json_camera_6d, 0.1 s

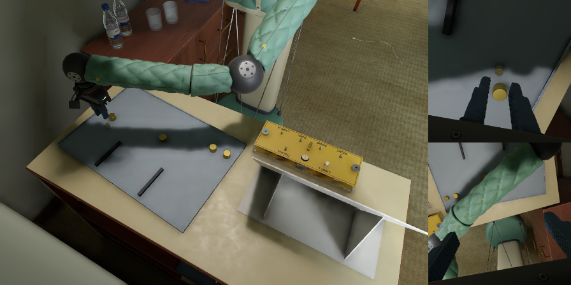R -225 -374 624, -1 57 82, -85 -43 30, 110. L -407 -105 994, -1 58 82, -89 -38 26, 25. Camera 1660, 1 -58 -82
{"right": {"position": [-0.225, -0.374, 0.624], "rotation": [-0.527, 0.694, -0.491, -0.850, -0.434, 0.298], "gripper": 0.110}, "left": {"position": [-0.407, -0.105, 0.994], "rotation": [-0.465, 0.723, -0.512, -0.885, -0.384, 0.263], "gripper": 0.025}}

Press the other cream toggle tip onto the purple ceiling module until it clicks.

{"right": {"position": [-0.225, -0.375, 0.624], "rotation": [-0.526, 0.694, -0.491, -0.850, -0.434, 0.298], "gripper": 0.110}, "left": {"position": [-0.407, -0.095, 1.008], "rotation": [-0.465, 0.723, -0.511, -0.885, -0.383, 0.263], "gripper": 0.025}}
